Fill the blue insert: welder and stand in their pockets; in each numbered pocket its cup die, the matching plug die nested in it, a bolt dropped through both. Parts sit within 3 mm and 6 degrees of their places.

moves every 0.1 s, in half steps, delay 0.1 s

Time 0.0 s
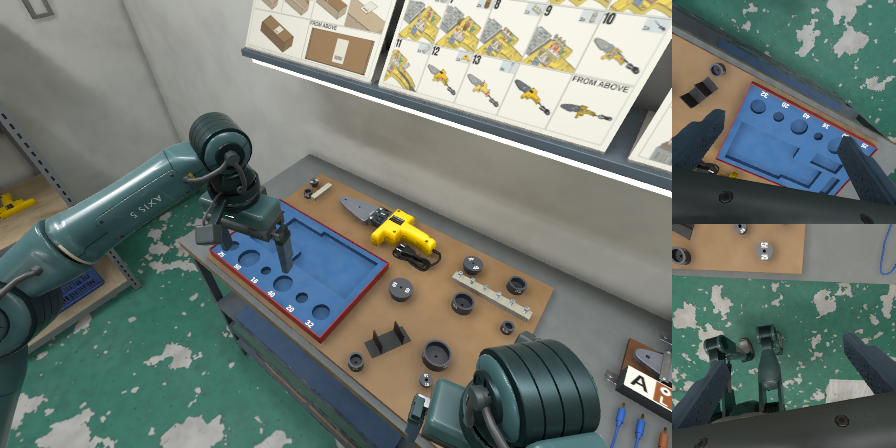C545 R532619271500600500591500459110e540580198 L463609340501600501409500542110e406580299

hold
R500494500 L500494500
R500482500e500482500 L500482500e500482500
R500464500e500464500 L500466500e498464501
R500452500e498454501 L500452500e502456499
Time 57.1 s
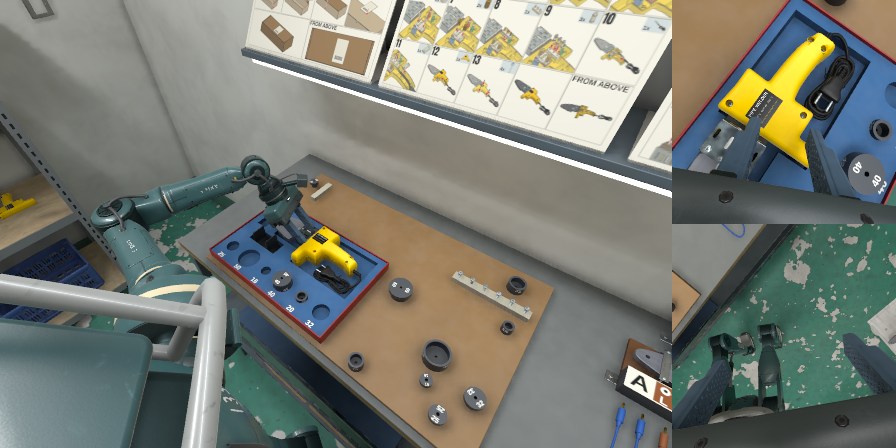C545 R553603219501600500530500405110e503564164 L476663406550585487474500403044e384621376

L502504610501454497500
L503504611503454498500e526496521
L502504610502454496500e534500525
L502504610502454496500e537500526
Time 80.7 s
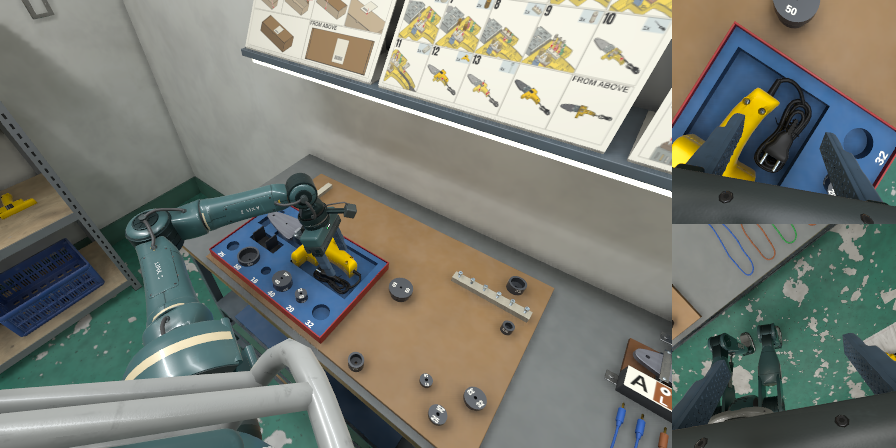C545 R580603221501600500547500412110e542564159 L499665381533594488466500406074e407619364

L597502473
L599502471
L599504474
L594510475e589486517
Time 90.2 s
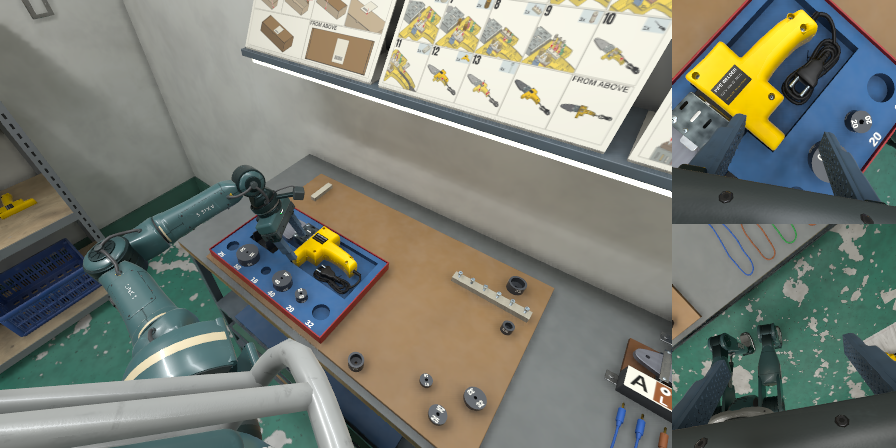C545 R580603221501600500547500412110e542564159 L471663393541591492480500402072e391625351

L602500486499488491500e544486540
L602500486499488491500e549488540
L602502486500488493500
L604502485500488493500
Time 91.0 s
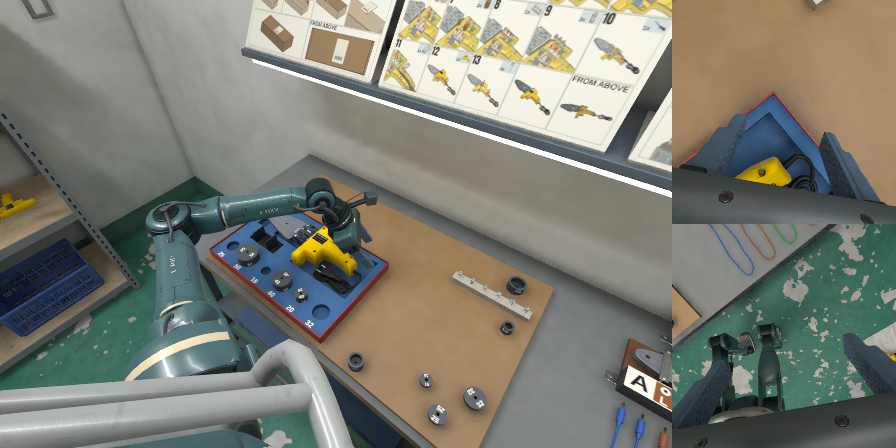C545 R580603221501600500547500412110e542564159 L519664387552585500499500400072e415618368

L602502486502488492500
L602500486502488492500e583486519
L602500486500488493500e589482514
L600500487502488492500
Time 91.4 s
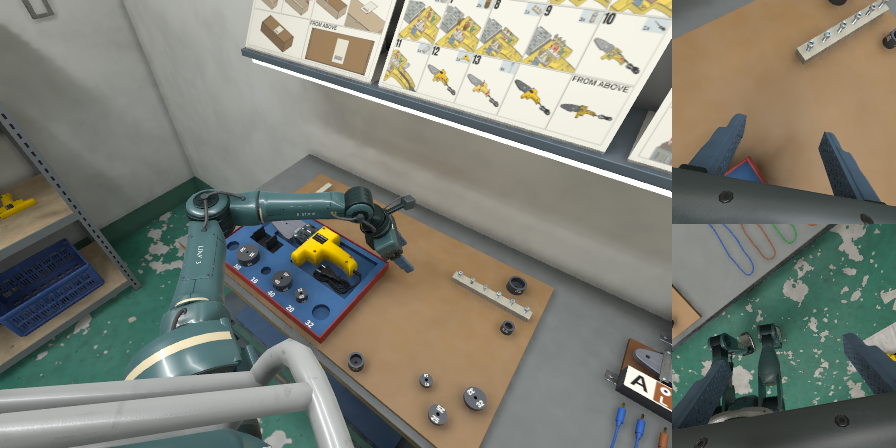C545 R580603221501600500547500412110e542564159 L542664383556583504508500400072e434616374

L600500487502488492500
L602500486502488492500
L600500487503488493500
L600500487503488493500
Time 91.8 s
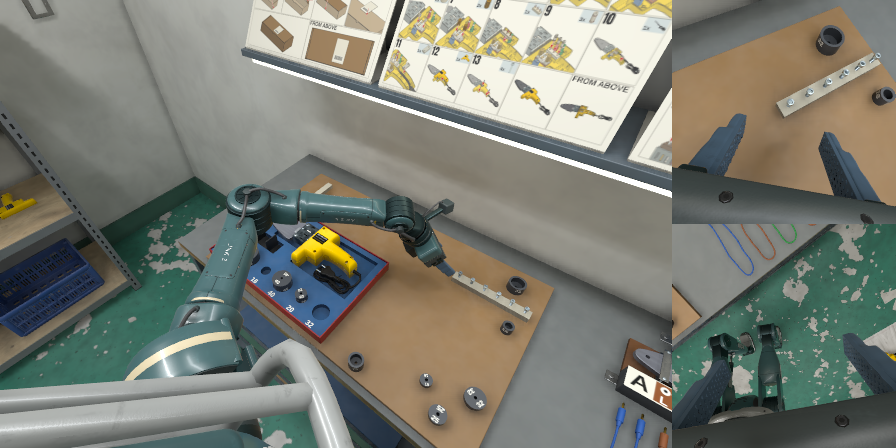C545 R580603221501600500547500412110e542564159 L564664380560579510517500401072e454614374

L600502487500488493500
L600500487502488492500e592500471
L601500489503488493500e595498462
L601500489503488493500
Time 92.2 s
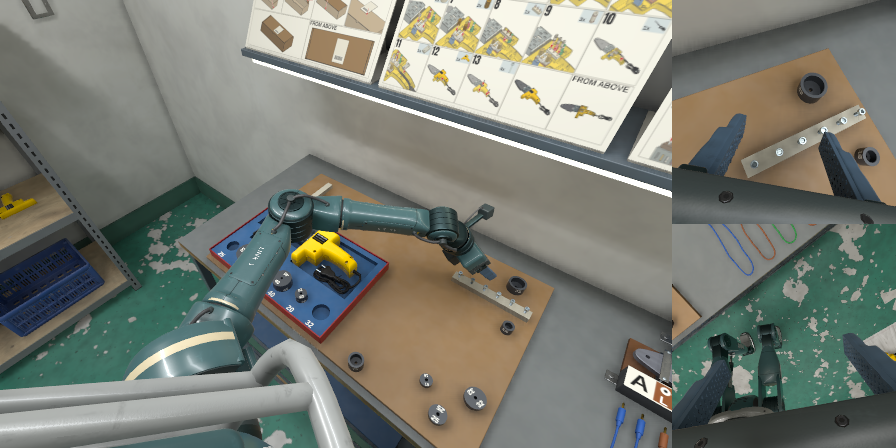C545 R580603221501600500547500412110e542564159 L586664377563576516525500403072e475614370

L596508488503488493500
L584522492503490493500
L563534493502492496500
L535538498
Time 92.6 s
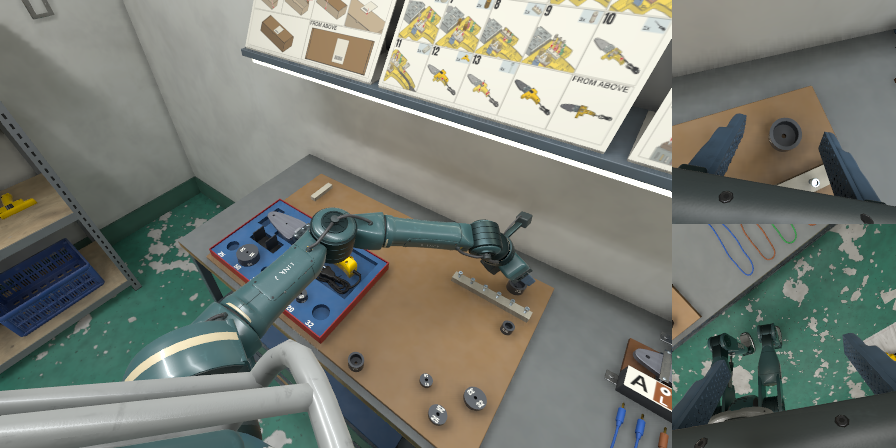C545 R580603221501600500547500412110e542564159 L604666375564573521532499405072e495617359

L511530502502498499500
L499516503
hold
hold
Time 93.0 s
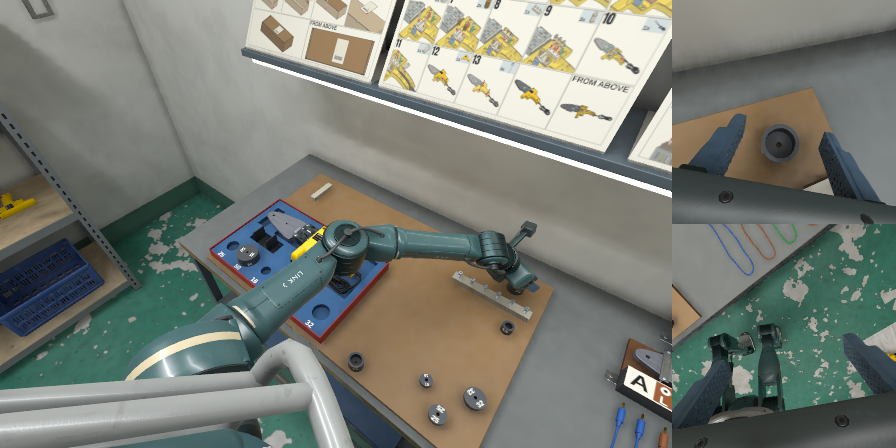C545 R580603221501600500547500412110e542564159 L609672375565573523534500406072e500621354

hold
hold
L500516500500500500484
L500530500
L500536500
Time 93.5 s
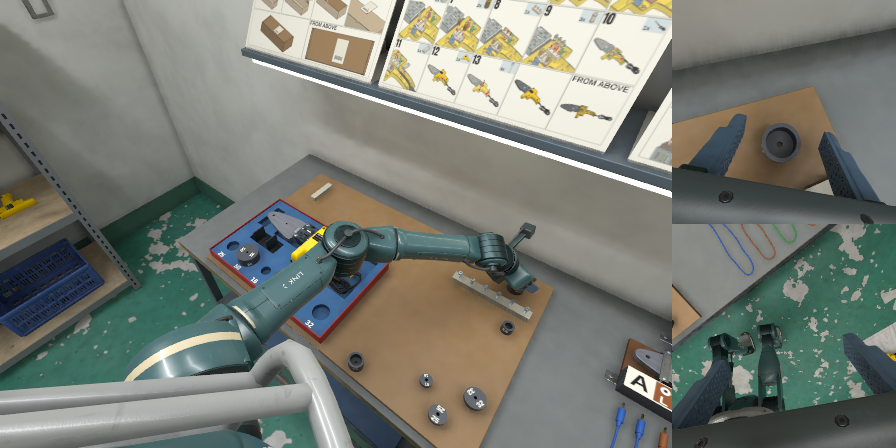C545 R580603221501600500547500412110e542564159 L609675375565573523534500406067e500622354

L500528500
L500516500
hold
hold
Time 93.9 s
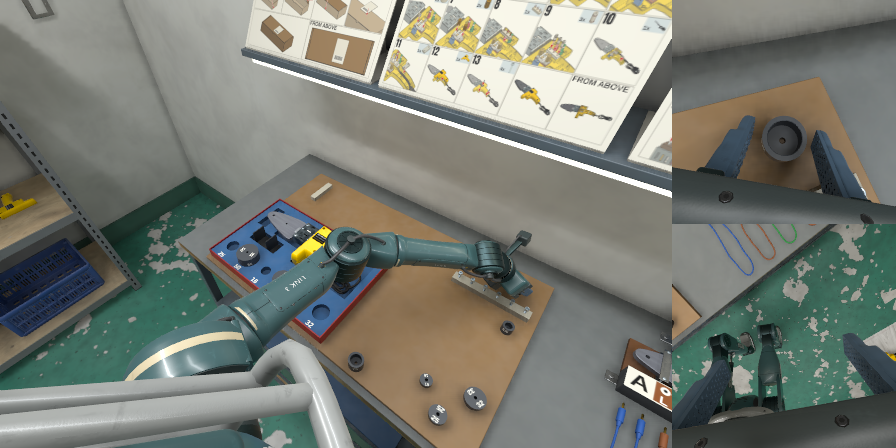C545 R580603221501600500547500412110e542564159 L609680375565573523534500406056e501625353

hold
hold
L500500500500500500474
hold
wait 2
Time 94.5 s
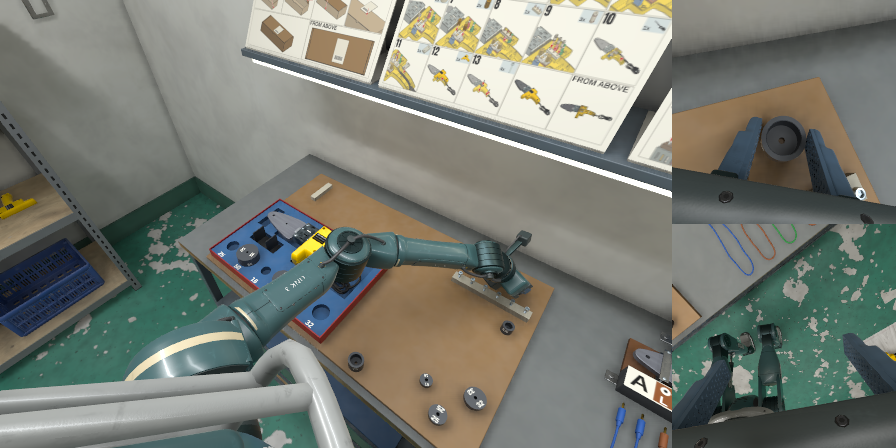C545 R580603221501600500547500412110e542564159 L609680375565573523534500406041e501625353

hold
hold
L500490500
L500470500
L500444500
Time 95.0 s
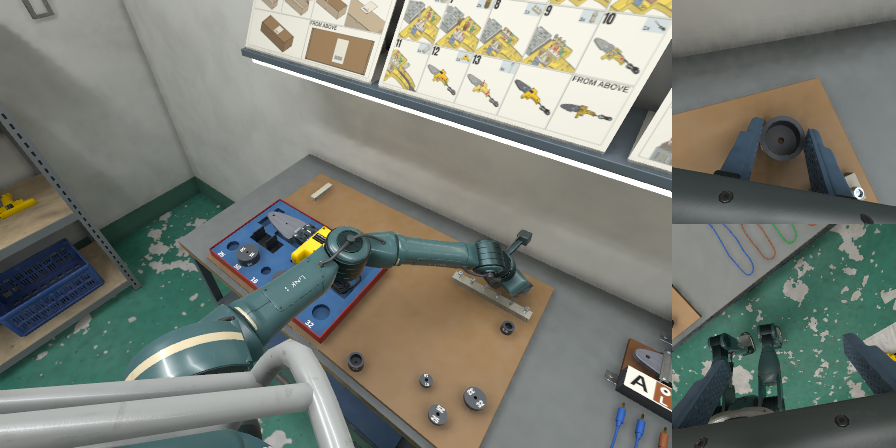C545 R580603221501600500547500412110e542564159 L609679375564573523534500406041e501624353

L494426499499502498500
L473426496499510498500
L441444492500522500500
L416466490500532500500
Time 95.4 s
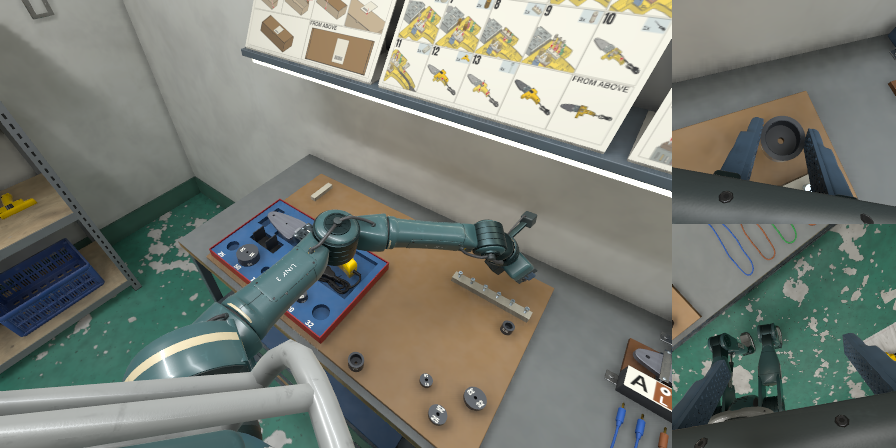C545 R580603221501600500547500412110e542564159 L605663374566572520529500404041e496617358

L402486487500538500500e391492560
L395498484500540500500e391502550
L394502483498542501500e390508538
L392502484498542501500
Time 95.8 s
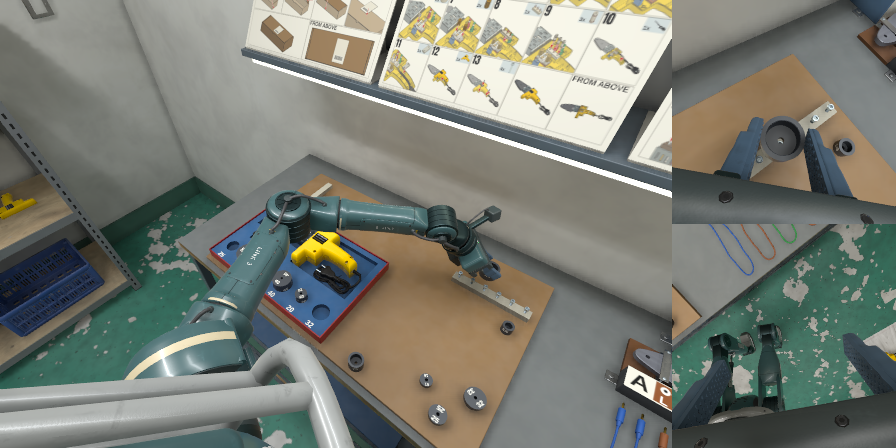C545 R580603221501600500547500412110e542564159 L583660371569572502502501400041e474615370

L392502484500540500500
L391502485500540500500
L391502485498542501500
L391502485499542503500
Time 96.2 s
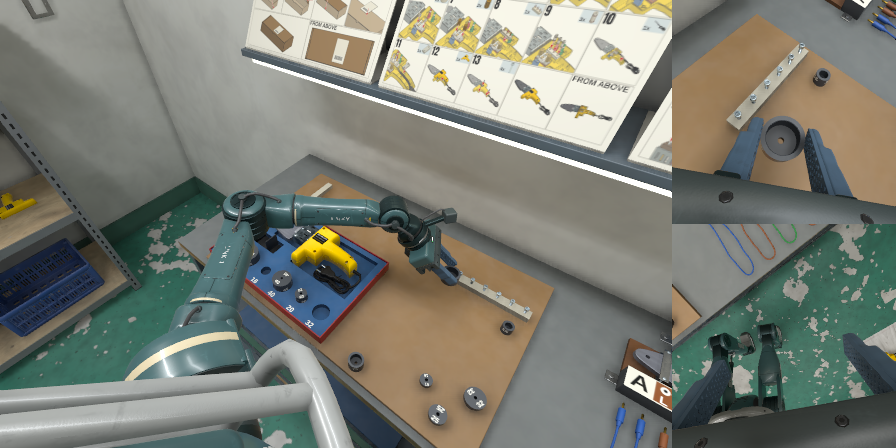C545 R580603221501600500547500412110e542564159 L560660368567572482472501404041e451618375

L391502485500540500500
L391502485500540500500
L389502486498542501500
L389502486498542501500
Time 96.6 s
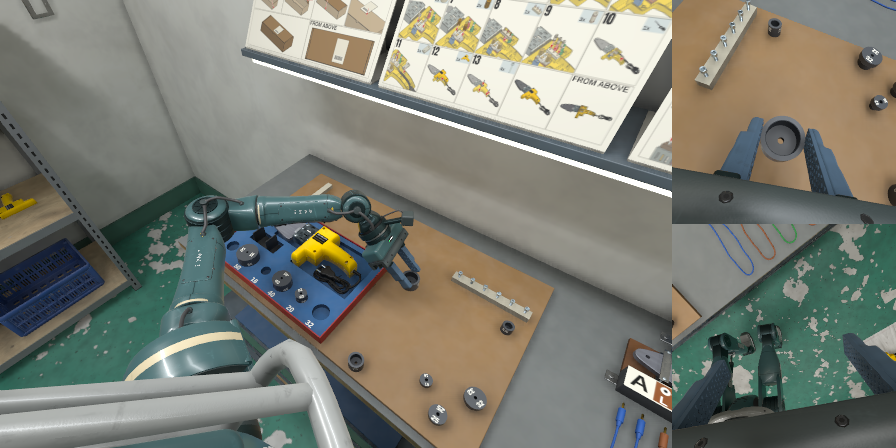C545 R580603221501600500547500412110e542564159 L539661365560573466449501414041e432620373

L386502485500540500500
L387502487500540500500
L387502487498542501500
L387502487498542501500
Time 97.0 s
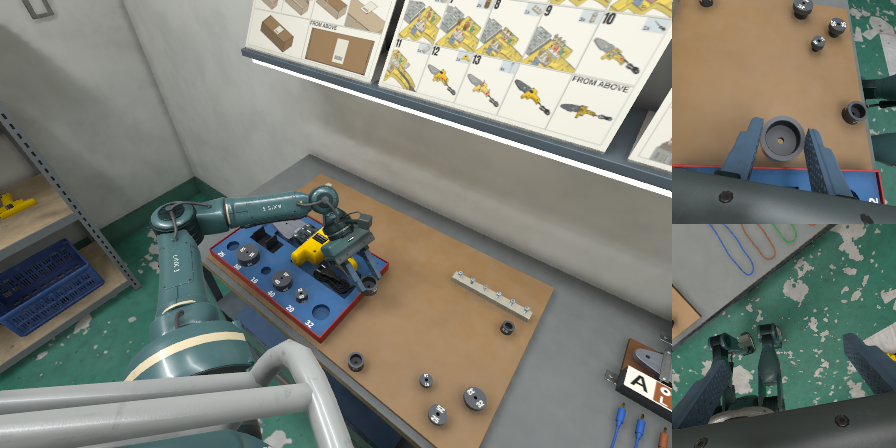C545 R580603221501600500547500412110e542564159 L512661362545573448423502436041e417619369

L386502488501540502500
L398516489500536500500e457500476
Re500504500 L419540492498530501500e472504483
L446554495498520501500
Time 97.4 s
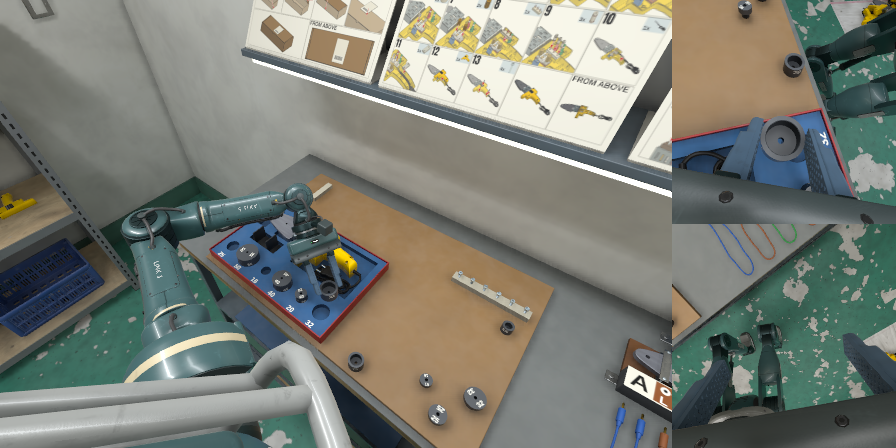C545 R580603221501600500547500412110e542565159 L489664359529573438408502460041e406618363

L476548500
L493534500501502502500
L500514500
L500504500
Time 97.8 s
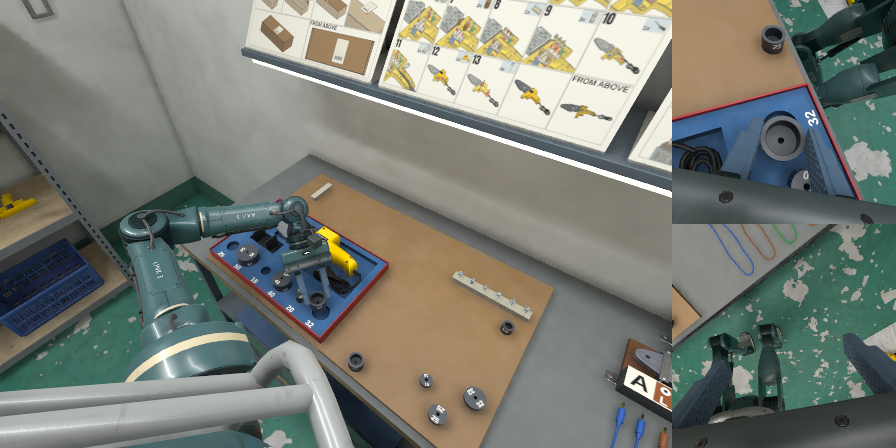C545 R580603221501600500547500412110e542565159 L484673359524573436406501466041e404618362

L500500500
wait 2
L501500497
L503500493
L503500491
L505500489
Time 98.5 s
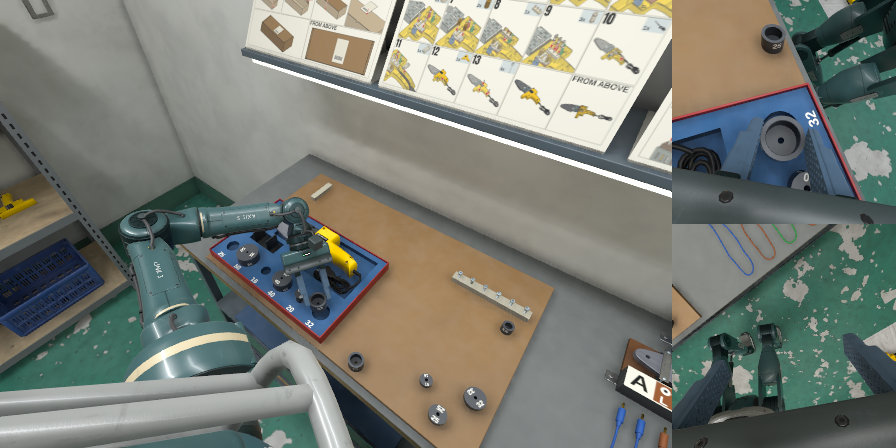C545 R580603221501600500547500412110e542565159 L484673358524573436406501466041e404618362

L505500489
L505500489
L505500489
L503502493
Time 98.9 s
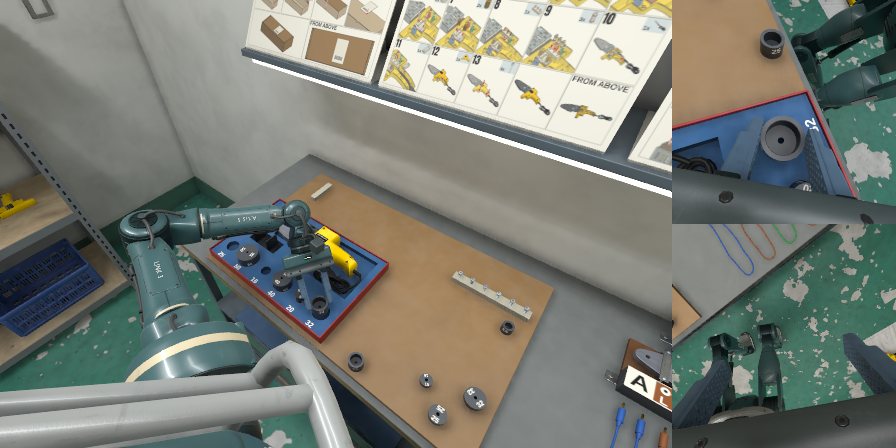C545 R580603221501600500547500412110e542565159 L485673356524573436406501466041e404618362

L501506497
L499510498
L500512500
L500512500
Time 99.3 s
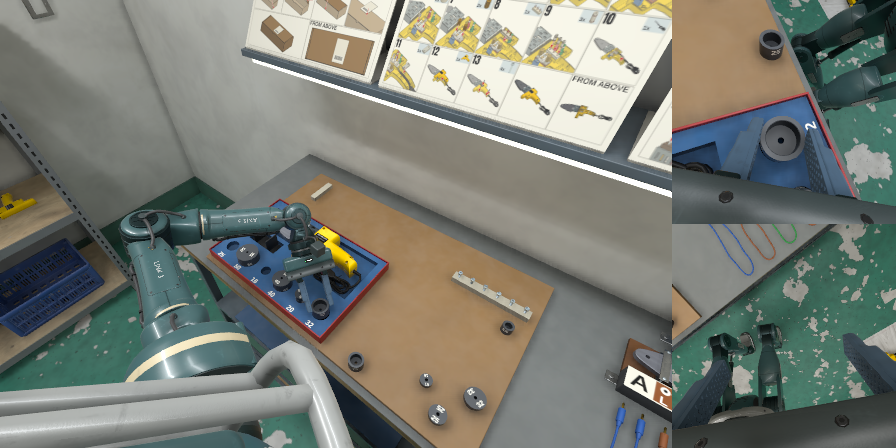C545 R580603221501600500547500412110e542565159 L486674355524573436406501466041e405618362

L500510500
L500510500
L500512500
L500508500
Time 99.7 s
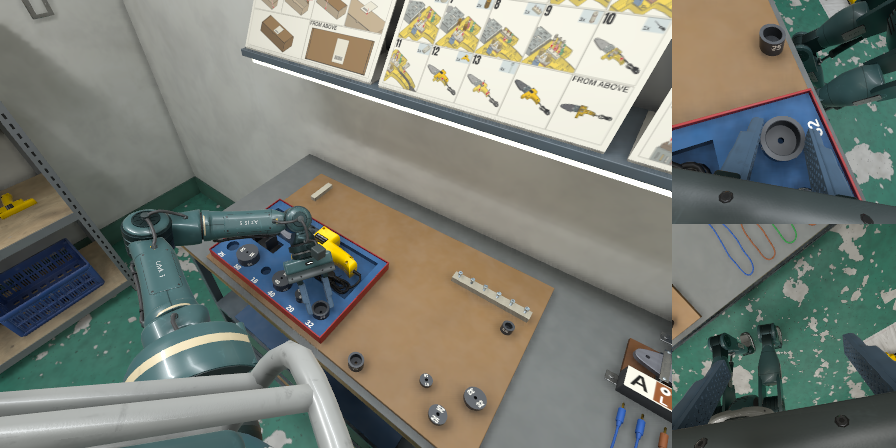C545 R580603221501600500547500412110e542565159 L486677355524573436406501466041e405618362

L500504500
hold
hold
hold
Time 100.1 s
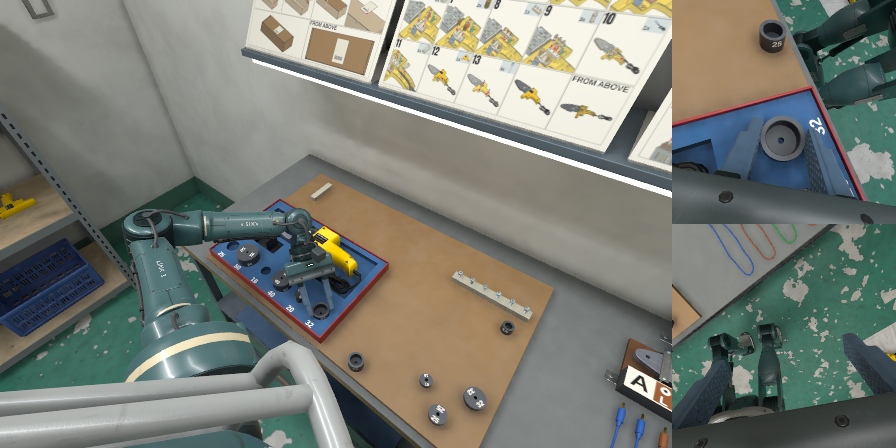C545 R580603221501600500547500412110e542565159 L486678355524573436406501466041e405618363

L500498500500500500515
hold
hold
hold
hold
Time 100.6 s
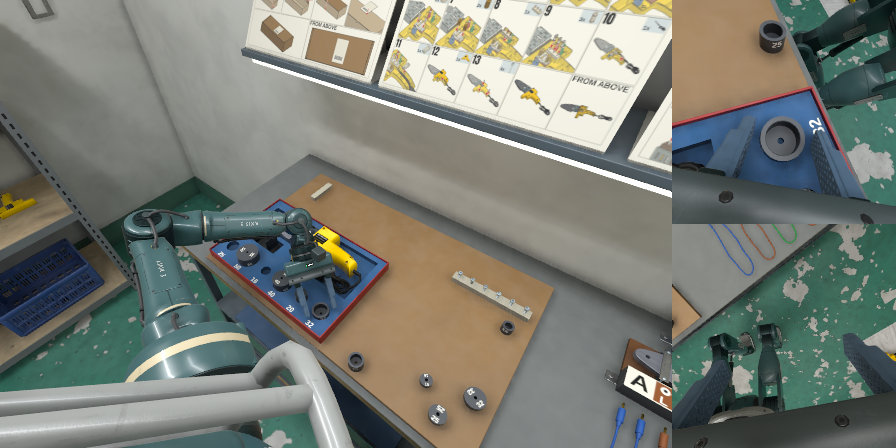C545 R580603221501600500547500412110e542565159 L486678355524573436406501466056e405618363

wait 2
L500498500
L500486500
L500468500
L507448496
L517432489501502502500
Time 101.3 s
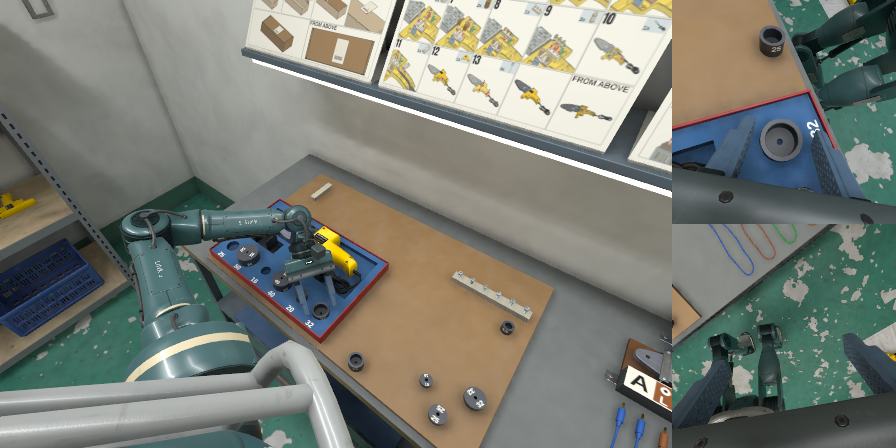C545 R580603221501600500547500412110e542565159 L486674355524573436406501466056e405618362

L536438475504506502500
L562462460509508503500
L579486449512510504500
L584500445511512502500e585504539
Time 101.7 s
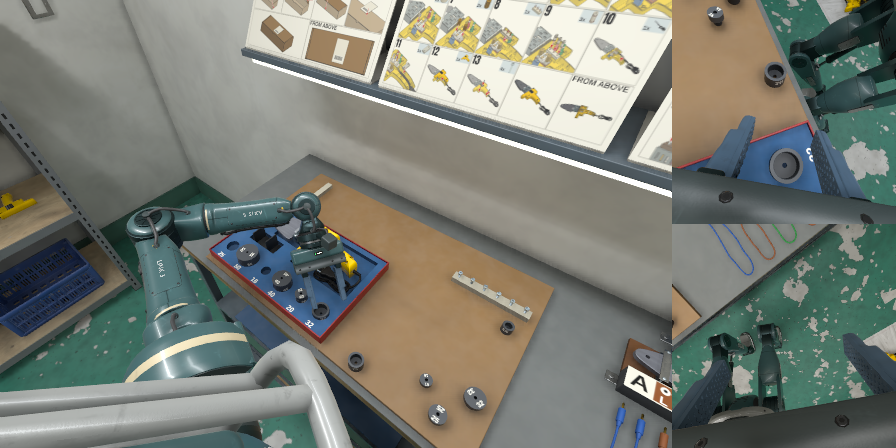C545 R580603221501600500547500412110e542565159 L494662349521576439405501469056e410618365

L586504444511512502500e594500538
L587506443512510504500e602498532
L586508444514510503500e608498523
L587508446513510501500e611498517
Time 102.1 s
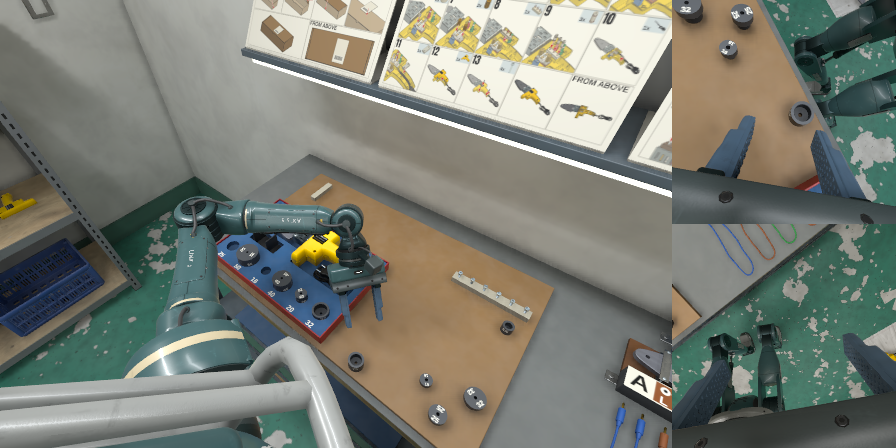C545 R580603221501600500547500412110e542564158 L512663337513582444403500477056e430619373

L587506446513510501500e614496505
L586504444513512501500e616494496
L586504444513512501500e616492486
L587506446513510501500e612490477
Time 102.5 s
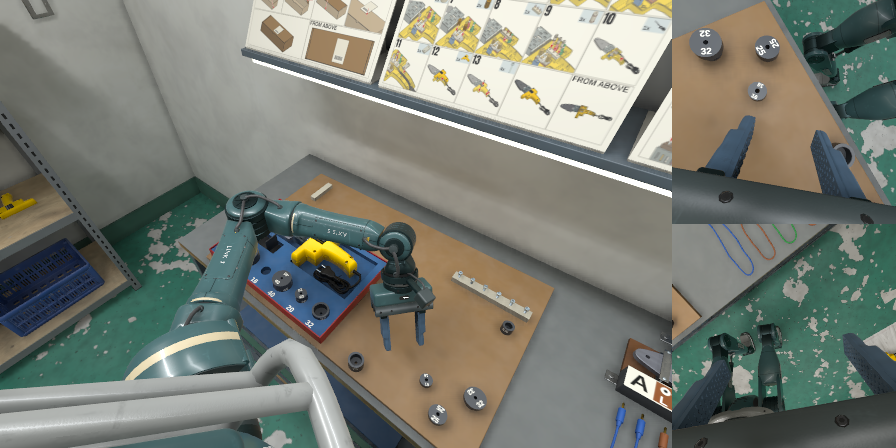C545 R580603221501600500547500412110e542564159 L531664325507587452401501486056e456618374

L587506446512510499500
L587506446512512499500
L581512448512510499500
L574524452512508499500
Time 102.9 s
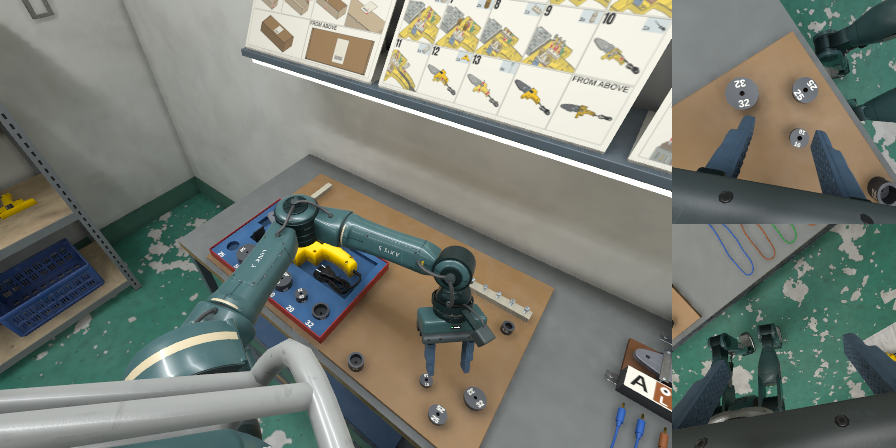C545 R580603221501600500547500412110e542564159 L550665313503591460400501495056e481616367

L556532465509508499500
L529536483504504499500
L509530496
hold
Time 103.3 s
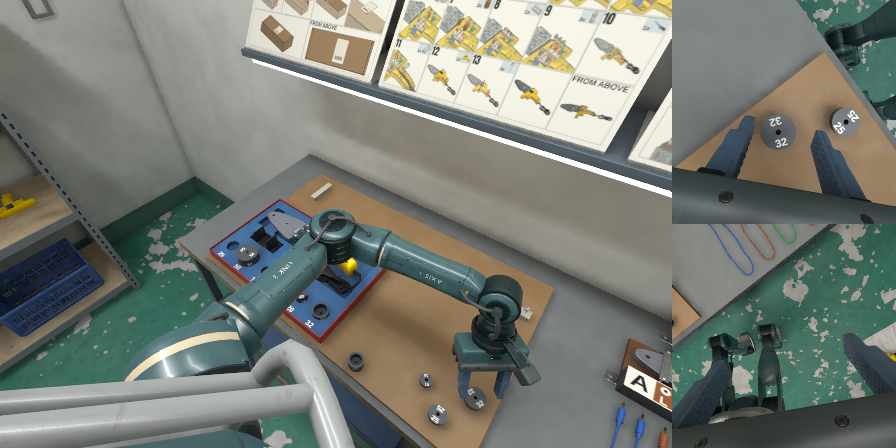C545 R580603221501600500547500412110e542564159 L562670305500594466400501500056e495618358

L500504500
L500500500
hold
hold
L500514500
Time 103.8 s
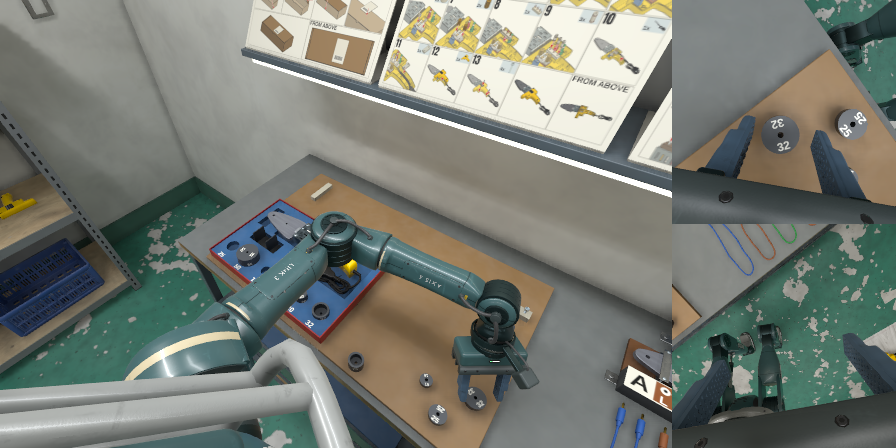C545 R580603221501600500547500412110e542564159 L563673305501594466400501500056e495619358

L500530500
L500534500
L500528500
L500518500
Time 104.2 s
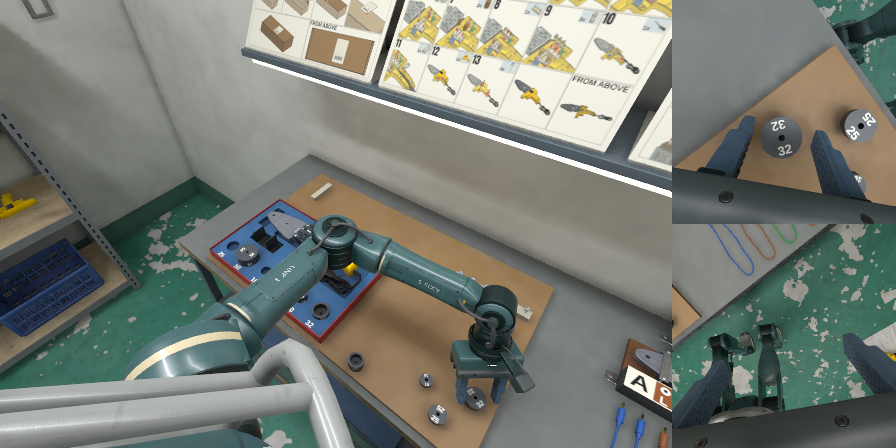C545 R580603221501600500547500412110e542564158 L563678305501594466400501500056e496621358

hold
hold
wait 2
L500500500500500500474
hold
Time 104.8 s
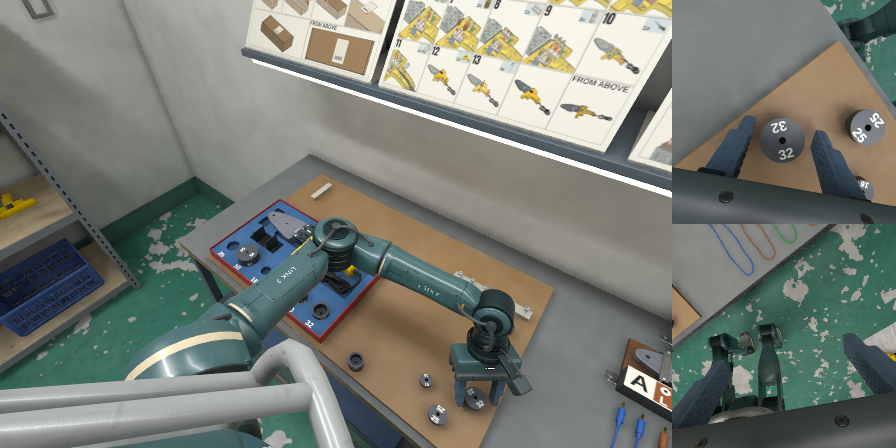C545 R580603221501600500547500412110e542564158 L563681305501594466400501500056e496622358

hold
hold
hold
hold
L500490500
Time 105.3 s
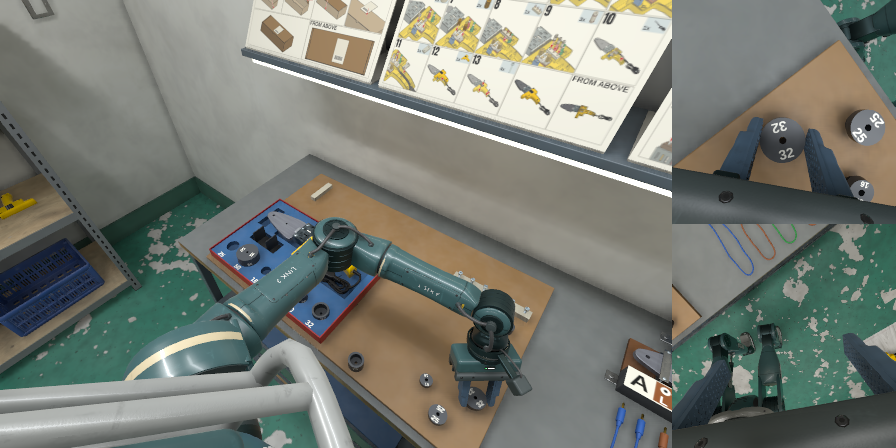C545 R580603221501600500547500412110e542564159 L563681305501594466400501500041e496622358

L500472500
L498450501e498470504
L497432502
L483428511
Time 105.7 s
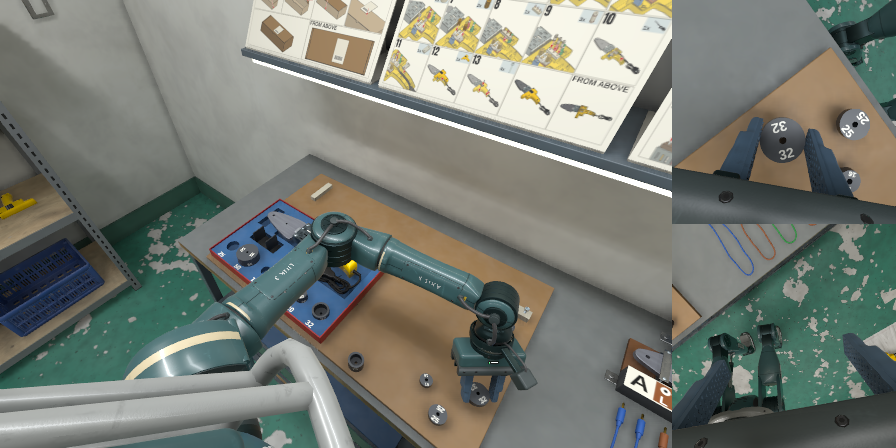C545 R580603221501600500547500412110e542564158 L562673305501594466400501500041e495619358

L460438527
L440460540
L424482549
L418496553
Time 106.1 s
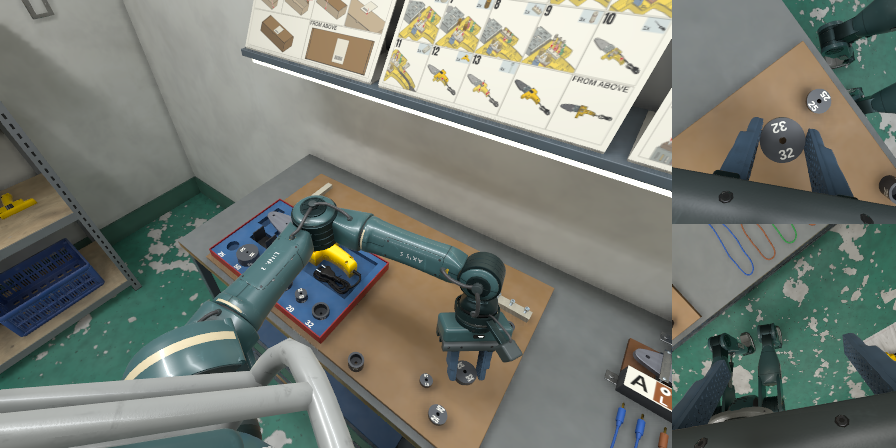C545 R580603221501600500547500412110e542564158 L553662312501594466400501499041e487613363

L418500553
L418500553e408498531
L416500555
L416500555
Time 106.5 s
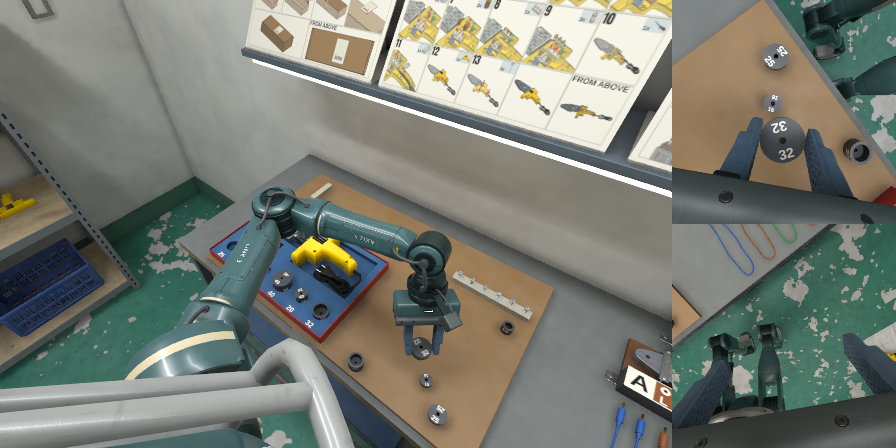C545 R580603221501600500547500412110e542564158 L534661324502594466400501499041e468614372

L418500553
L418500553
L416500555
L416500555
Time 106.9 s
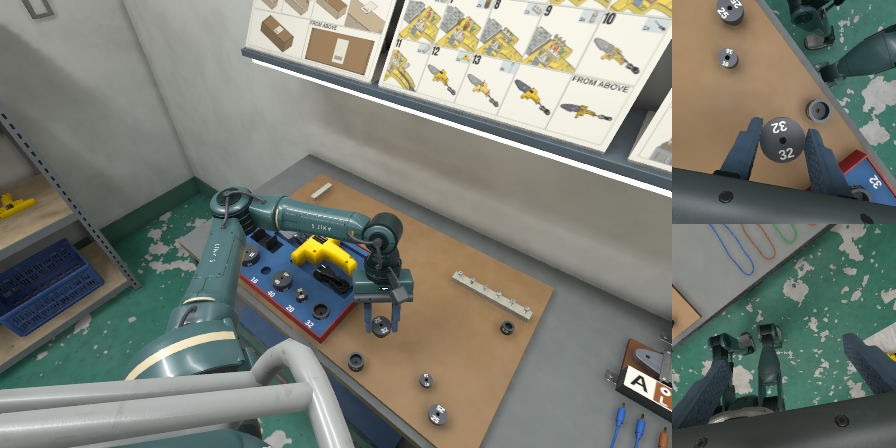C545 R580603221501600500547500412110e542564158 L516662336501594466400501500041e446615375

L418500553
L418500553
L419502555
L424512552
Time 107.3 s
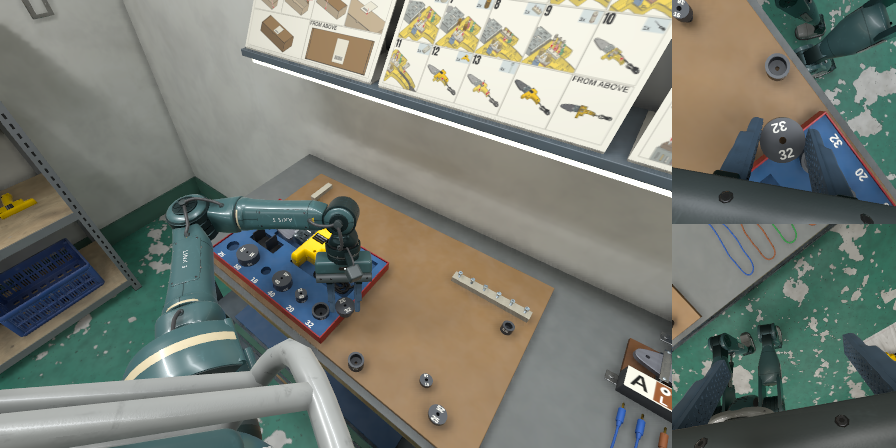C545 R580603221501600500547500412110e542564158 L498662348502594466400501500041e425617371

L434528542
L454536529
L478538515
L495528506
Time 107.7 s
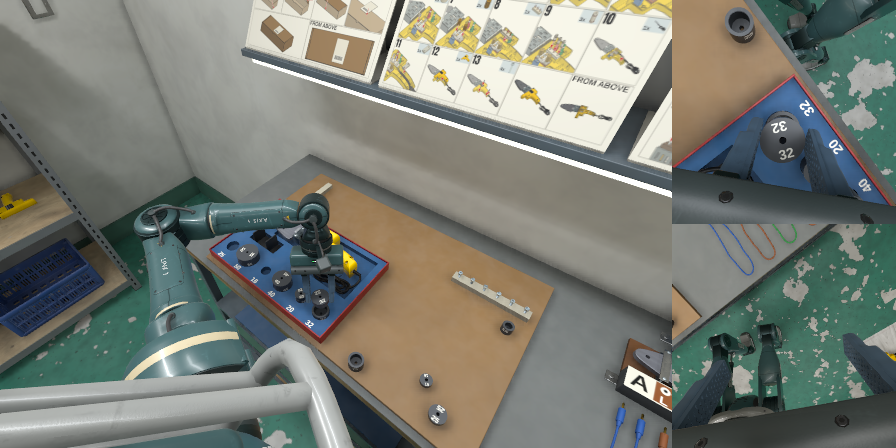C545 R580603221501600500547500412110e542564158 L486667355501594466400501500041e411618366

hold
hold
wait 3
L501500497
L500502493
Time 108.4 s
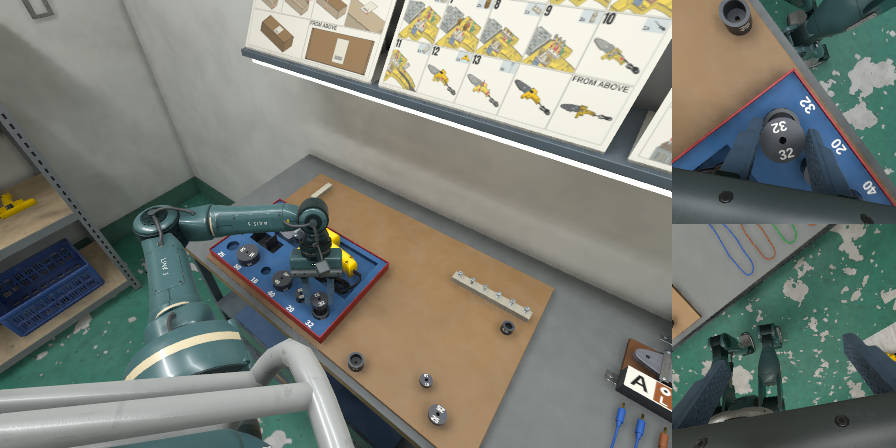C545 R580603221501600500547500412110e542564158 L485670356501594466400501500041e410618365

L499502488
L500504490
L499506496
L500508500
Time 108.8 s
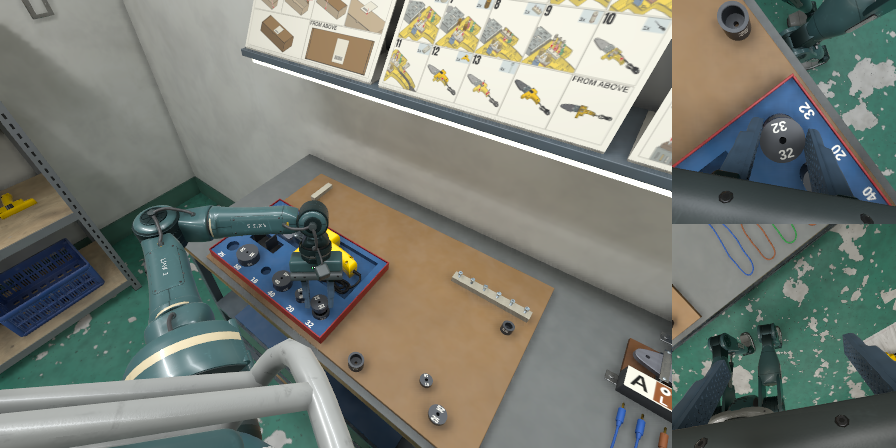C545 R580603221501600500547500412110e542564158 L485671354501594466400501500041e410618365

L500510500
L500510500
L500510500
L501508502
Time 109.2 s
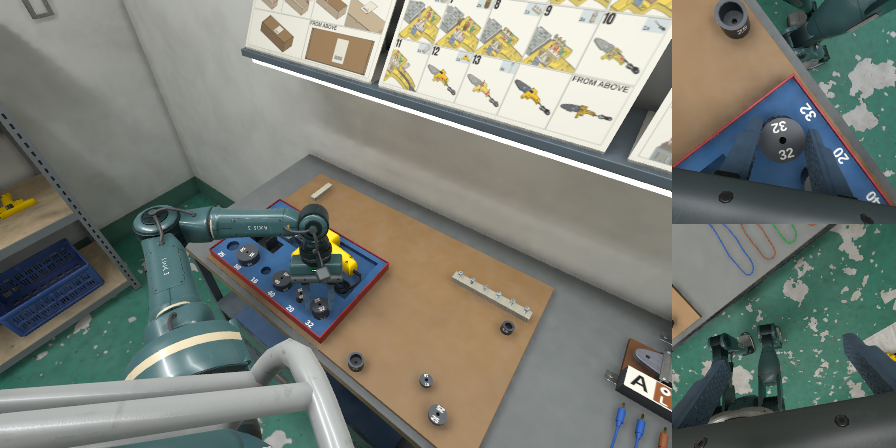C545 R580603221501600500547500412110e542564158 L485673354501594466400501500041e410618365

L501508502
L500510500
L500510500
L500508500
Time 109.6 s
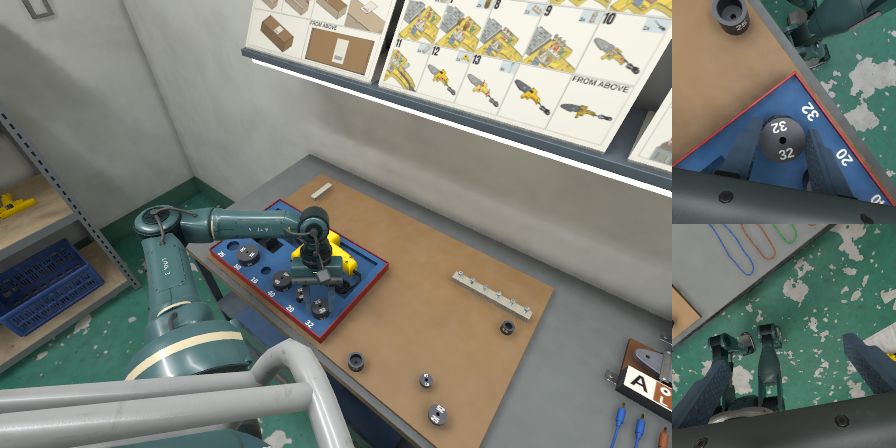C545 R580603221501600500547500412110e542564158 L485675354501594466400501500041e410619366

hold
hold
hold
L500498500500500500513
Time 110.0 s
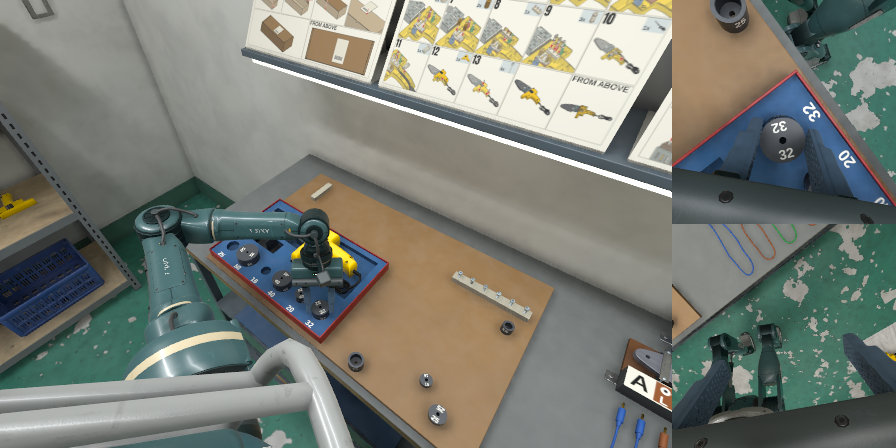C545 R580603221501600500547500412110e542564158 L485676354501594466400501500041e411619366

hold
hold
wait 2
L500498500
L500488500
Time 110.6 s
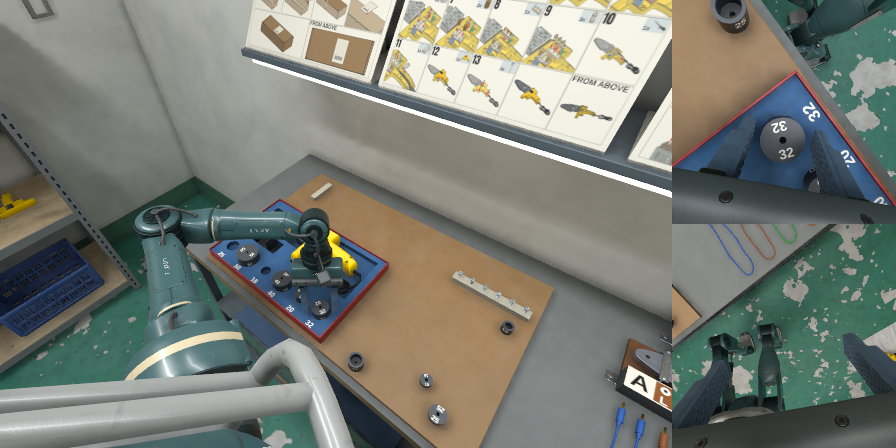C545 R580603221501600500547500412110e542564158 L485676354501594466400501500054e411619366

L499472498
L505458489500502500500
L518446473500506500500
L533452453500508500500
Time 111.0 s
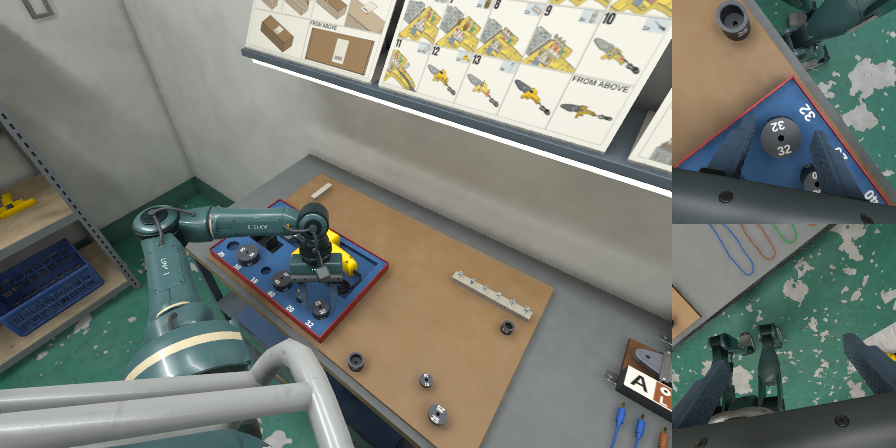C545 R580603221501600500547500412110e542564158 L486671353501594466400501500054e411618366

L544476434500512500500
L551498422500514500500
Re501500502 L554508420500514500500e580492525
L552518424500512500500
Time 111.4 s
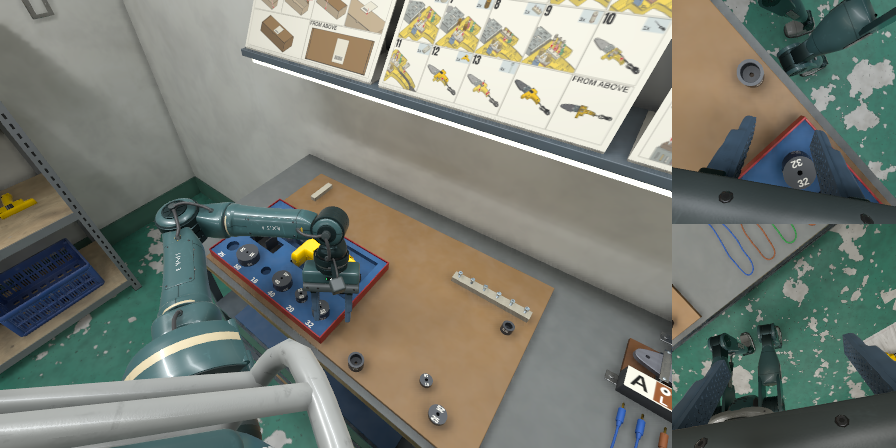C545 R580603221501600500547500412110e542564159 L494664340498594466400501509054e422618371

L544530434500510500500
L531540453499508498500
L516540474
L506528491
